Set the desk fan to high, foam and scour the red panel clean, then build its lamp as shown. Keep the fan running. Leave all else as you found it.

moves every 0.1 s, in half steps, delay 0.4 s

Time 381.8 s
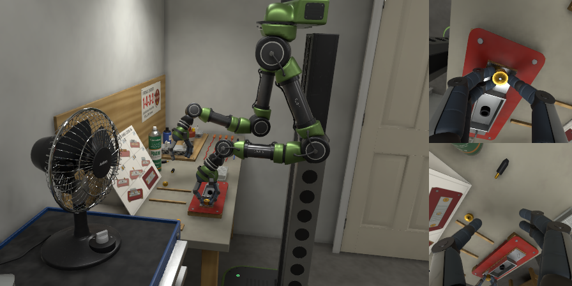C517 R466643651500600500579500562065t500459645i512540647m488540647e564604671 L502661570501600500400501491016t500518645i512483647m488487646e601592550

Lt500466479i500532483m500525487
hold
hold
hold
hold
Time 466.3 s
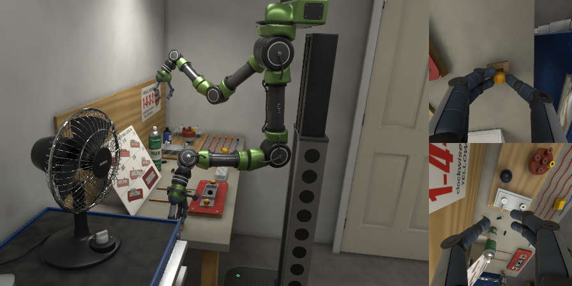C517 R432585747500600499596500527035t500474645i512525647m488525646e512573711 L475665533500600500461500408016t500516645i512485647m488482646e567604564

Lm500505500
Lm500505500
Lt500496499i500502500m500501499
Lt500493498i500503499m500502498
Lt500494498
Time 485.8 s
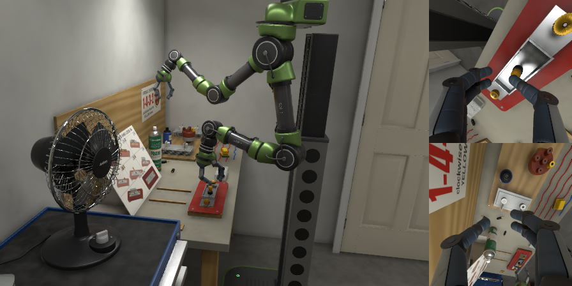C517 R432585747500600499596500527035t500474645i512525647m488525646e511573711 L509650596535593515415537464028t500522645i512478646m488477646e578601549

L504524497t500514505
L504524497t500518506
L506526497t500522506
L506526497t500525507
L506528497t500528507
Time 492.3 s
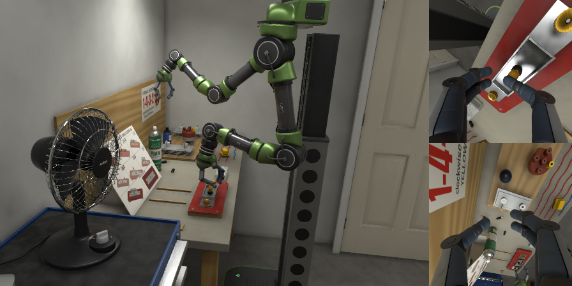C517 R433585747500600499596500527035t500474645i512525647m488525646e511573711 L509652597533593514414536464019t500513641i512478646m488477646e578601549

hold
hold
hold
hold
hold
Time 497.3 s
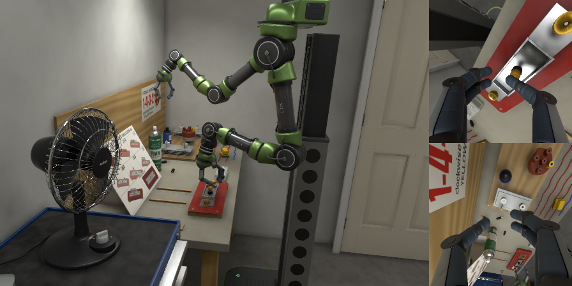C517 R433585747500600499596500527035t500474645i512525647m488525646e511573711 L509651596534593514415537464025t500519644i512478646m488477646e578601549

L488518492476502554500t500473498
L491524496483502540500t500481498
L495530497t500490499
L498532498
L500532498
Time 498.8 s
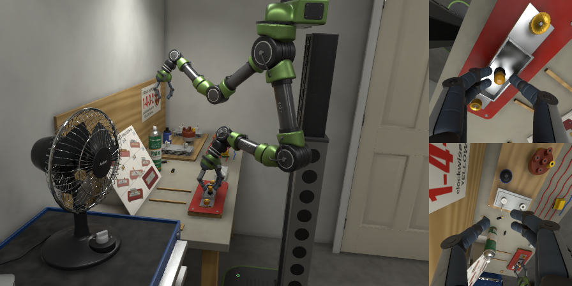C517 R432585747500600499596500527035t500474645i512525647m488525646e511573711 L505657594501600498408501461029t500524646i512478646m488477646e579598538

hold
Lt500501499
hold
hold
hold
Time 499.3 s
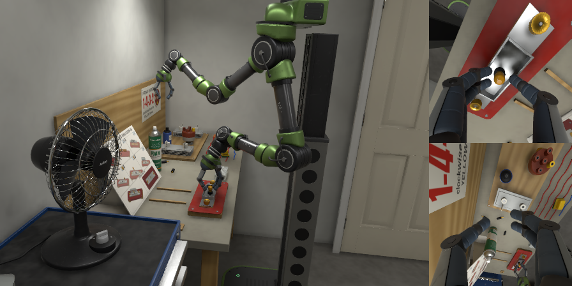C517 R432585747500600499596500527035t500474645i512525647m488525646e511573711 L505657594501600498408501461029t500524646i512478646m488477646e579598538

hold
L502502500500502502500t500499501i500502501m500503501
L500504500499502504500t500497501i500504500m500504500
L500506500t500497501i500505500m500505500
L500506500500498502500t500496500i500505500m500505500
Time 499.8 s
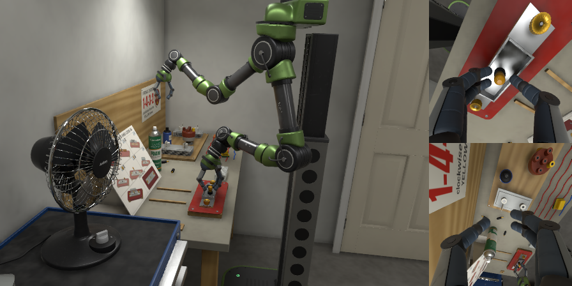C517 R432585747500600499596500527035t500474645i512525647m488525646e511573711 L505657594502600498408501461030t500525645i512478646m488477646e579598538

Lt500495500i500505500m500505500
Li500505500m500505500
Lt500496500i500505500m500505500
Lt500496500i500500499m500505500
Lt500496500i500499499m500501499
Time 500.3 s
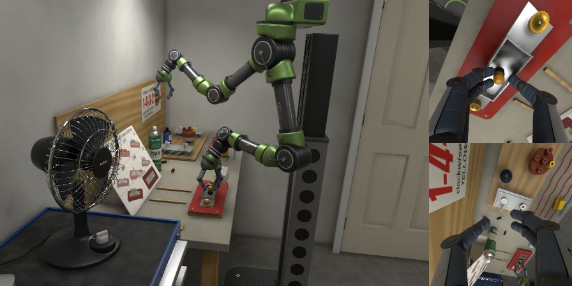C517 R432585746500600499596500527035t500474645i512525647m488525646e511573711 L504657594499600498408498462022t500522645i512483647m488483647e578598537

Lt500496500i500499500m500499500
Lt500496500m500499500
Lt500499500i500501500m500502500
Lt500497498i500504498m500505498
Lt500495498i500505498m500507498
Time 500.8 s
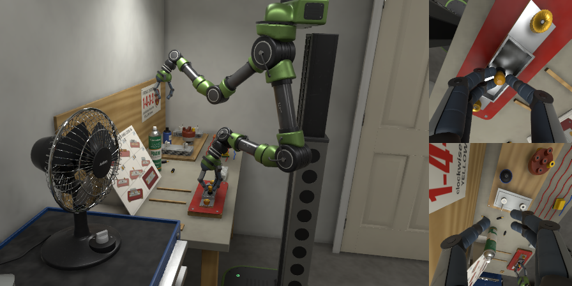C517 R432585747500600499596500527035t500474645i512525647m488525646e511573711 L505658594500600498408499461014t500517645i512484646m488488647e578598537

Lt500494497i500505498
Lt500493497i500505498m500507497
hold
Lt500492497i500506498
L502496498t500488495i500510497m500510496
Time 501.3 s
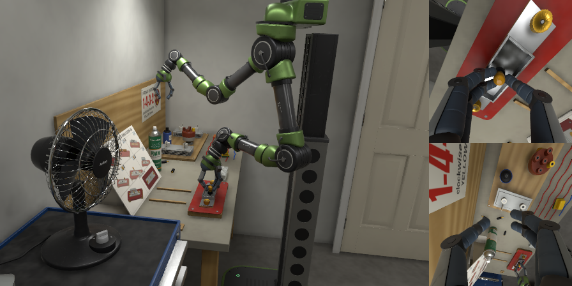C517 R432585747500600499596500527035t500474645i512525647m488525646e511573711 L504658594500600498408499461011t500515645i512485646m488488646e578598538

L502494498t500486494i500511496m500512495
Lt500485493
Lt500484492i500513495m500514494
Lt500482491i500514494m500515493
hold
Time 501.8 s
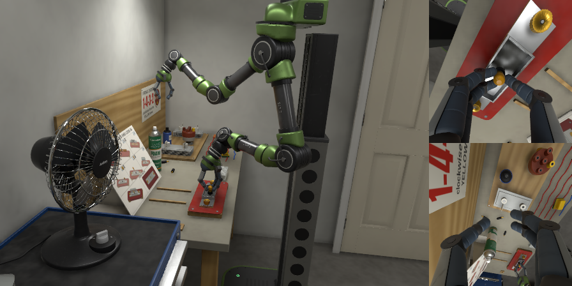C517 R432585747500600499596500527035t500474645i512525647m488525646e511573711 L504658594500600498408499461009t500514644i512486646m488489646e578598538

hold
hold
hold
hold
hold
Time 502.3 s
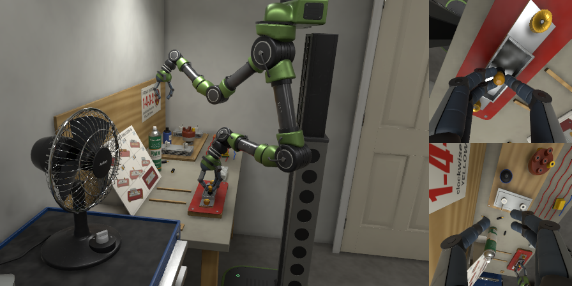C517 R432585747500600499596500527035t500474645i512525647m488525646e511573711 L504658594500600498408499461008t500513644i512486646m488489646e578598538

hold
hold
L504494497
hold
hold
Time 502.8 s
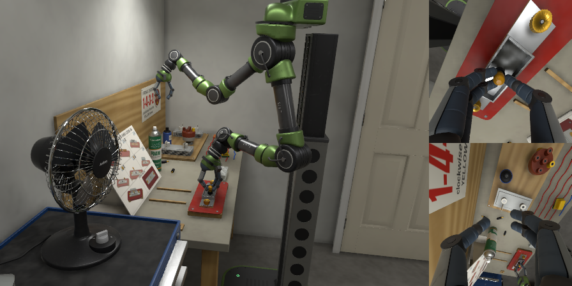C517 R432585747500600499596500527035t500474645i512525647m488525646e511573711 L504658594500600498408499461008t500513644i512486646m488489646e578598538

hold
hold
hold
hold
hold
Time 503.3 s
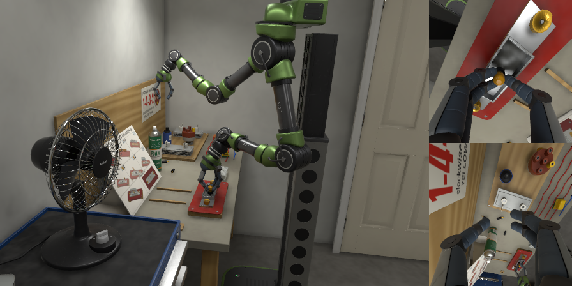C517 R432585747500600499596500527035t500474645i512525647m488525646e511573711 L504658594500600498408499461008t500513644i512486646m488489646e578598537

hold
hold
hold
hold
hold
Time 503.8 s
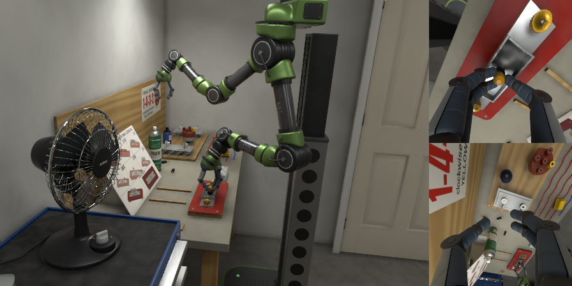C517 R432585747500600499596500527035t500474645i512525647m488525646e512573711 L504658594500600498408499461008t500513644i512486646m488490646e578598537

hold
hold
hold
hold
hold
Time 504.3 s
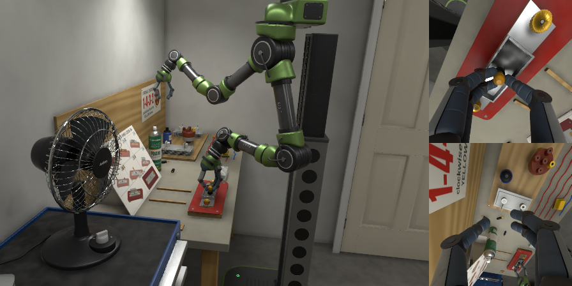C517 R432585747500600499596500527035t500474645i512525647m488525646e512573711 L504658594500600498408499461008t500513644i512486646m488490646e578598537

hold
hold
hold
hold
hold
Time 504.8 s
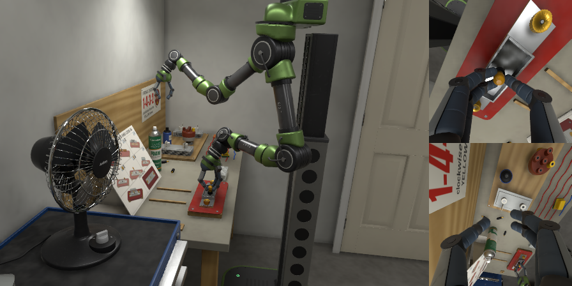C517 R432585747500600499596500527035t500474645i512525647m488525646e512573711 L504658594500600498408499461008t500513644i512486646m488490646e578598537

hold
hold
hold
hold
L502500498
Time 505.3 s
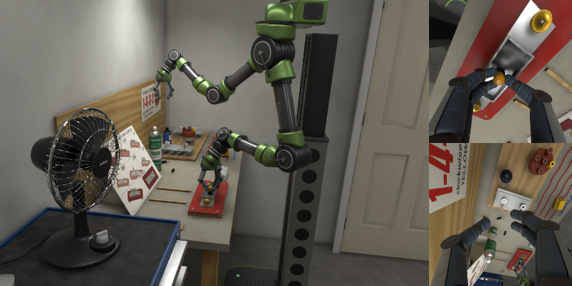C517 R432585747500600499596500527035t500474645i512525647m488525646e512573711 L504658594500600498408499461008t500513644i512486646m488490646e578598537

hold
hold
Li500514495m500516493
L504496497t500490496i500508497m500510496
L504494497500502500500t500498499i500502499m500502499
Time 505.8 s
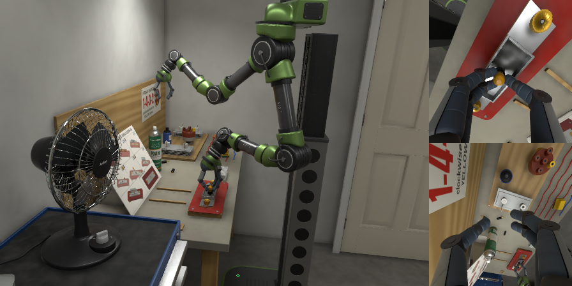C517 R432585747500600499596500527035t500474645i512525647m488525646e512573711 L504658594500600498408499461008t500513644i512486646m488490646e578598538

Lt500501500i500499500m500499500
L502494498t500502500i500497500m500497500
L505484503500502500500t500503500i500497500m500497500
L507458515t500506500i500494500m500491500
L510444541500508500500t500515501i500486501m500482500
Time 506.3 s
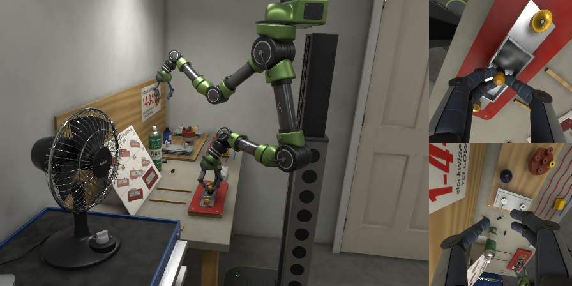C517 R432585747500600499596500527035t500474645i512525647m488525646e511573711 L504658594500600498408499462010t500514644i512485646m488489646e579598538

L517452580500516500500t500522501i500478501m500476501
L524474616500526500500t500524500i500477500m500476500
L532488634502530500500t500516500
L532492638502532498500t500509500
L533492640502532498500
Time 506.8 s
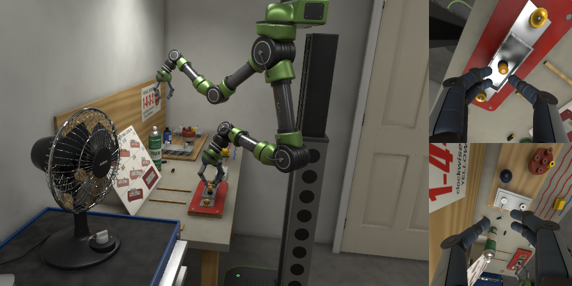C517 R432585746500600499596500527035t500474645i512525647m488525646e511573711 L505651599499600498406499465033t500525645i512475647m488475646e577599538

L533494640502532498500
L533494638502532500500
L532494636504532499500
L530494637504530499500
L528500625502528498500
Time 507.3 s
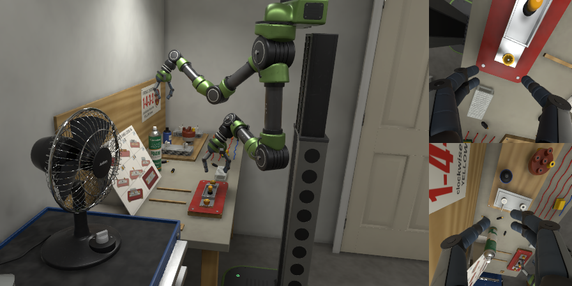C517 R432585747500600499596500527035t500474645i512525647m488525646e511573711 L511648625499600498401499485073t500546646i512456646m488456646e562603549

L522518596502522500500
L515530558502514500500
L509526525
hold
hold
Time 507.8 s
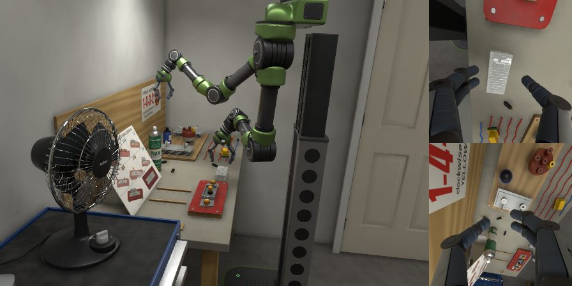C517 R432585747500600499596500527035t500474645i512525647m488525646e511573711 L519648659500600499401500510074t500546646i512455646m488456646e554604572

hold
hold
hold
hold
hold
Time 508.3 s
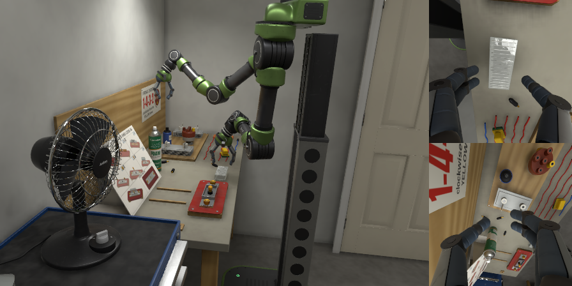C517 R432585746500600499596500527035t500474645i512525647m488525646e511573711 L520652664500600500401500515074t500546646i512455646m488456646e554603577

hold
hold
hold
hold
hold
